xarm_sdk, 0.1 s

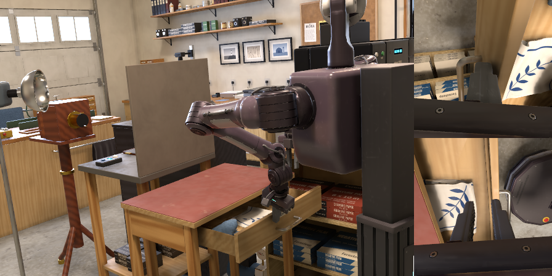R 483 -202 902, -2 5 -100, -96 -28 0, 20. L 379 -11 758, 36 -17 -92, 91 26 31, 0. Base. Camera -781 956 1372, 84 -51 -19, -53 -84 -8
right.set_servo_cartesian([483.2, -201.6, 902.0, 179.8, 2.9, -73.7])
right.set_gripper_position(158)
left.set_servo_cartesian([378.5, -10.7, 757.9, 161.1, 14.3, 101.3])
left.set_gripper_position(0)
base.move(0.0, 0.0, 0.0)

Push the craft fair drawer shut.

right.set_servo_cartesian([483.8, -201.8, 902.5, 179.8, 3.0, -73.7])
left.set_servo_cartesian([435.8, 5.3, 757.4, 156.2, 13.9, 100.3])
left.set_gripper_position(3)
base.move(-0.1, 0.0, 0.0)
